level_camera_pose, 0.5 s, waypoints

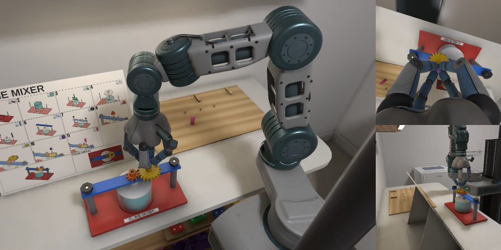R -68 565 491, 0 100 0, -100 0 10, 11, tips 0 -15 156, 15 0 157, 0 16 156, -15 0 157. Base. Camera 736, 4 66 75, 100 -6 0
R483641373500600500400500510011t500500500i500500500m500500500r500500500 B500500500

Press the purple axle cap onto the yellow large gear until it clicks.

R483643373500600500400500510000t500510495i481500490m500482490r519500489
